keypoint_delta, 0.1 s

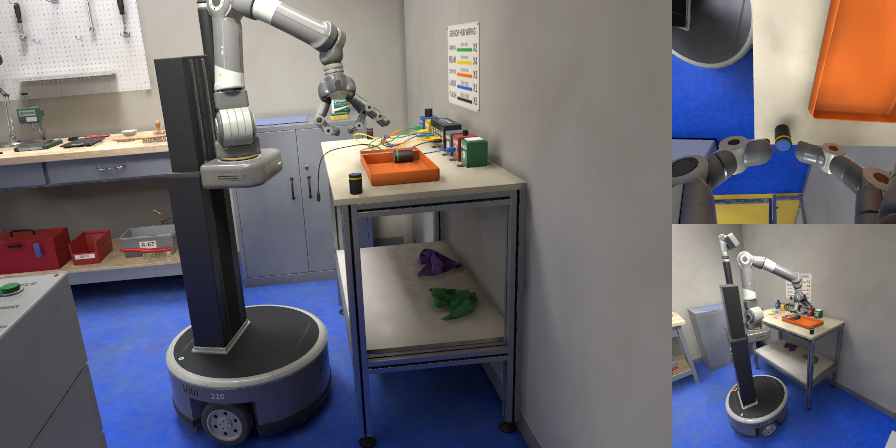R 7 251 1701, 10 98 -16, 99 -8 10, 23, tips 0 -24 158, 30 125 157, 0 22 160, -30 125 157. Base. Camera 1274, -2 30 95, 100 8 0

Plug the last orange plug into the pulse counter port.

R500500500496501499504500500t500500500i500500500m500500500r500499501 B500500522
